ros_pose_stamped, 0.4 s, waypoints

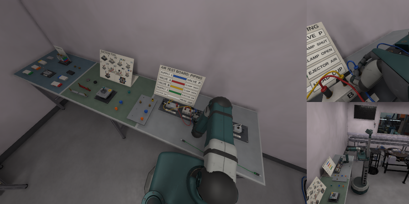R 619 0 906, 74 53 -41, 60 -80 5, 0, tips 21 37 105, 19 58 108, 6 45 62. Base. Head 18 55. Camera 8 196 1799, 55 18 -82, 31 -95 0
pose: {position: {x: 0.6195, y: 0.0004, z: 0.9059}, orientation: {x: -0.793, y: -0.277, z: -0.521, w: 0.149}}
gripper: {position: 0.0000}
thumb: {thumb_x: 0.0215, thumb_y: 0.0366, thumb_z: 0.1053}
index: {index_x: 0.0190, index_y: 0.0578, index_z: 0.1081}
middle: {middle_x: 0.0062, middle_y: 0.0448, middle_z: 0.0623}
base: {forward: 0.0000, left: 0.0000, turn_left: 0.000}
head: {pan: 0.313, tilt: 0.958}

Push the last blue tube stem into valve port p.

pose: {position: {x: 0.6195, y: 0.0001, z: 0.9094}, orientation: {x: -0.794, y: -0.275, z: -0.521, w: 0.151}}
gripper: {position: 0.0005}
thumb: {thumb_x: 0.0208, thumb_y: 0.0555, thumb_z: 0.0936}
index: {index_x: 0.0227, index_y: 0.0377, index_z: 0.0944}
middle: {middle_x: 0.0062, middle_y: 0.0448, middle_z: 0.0624}
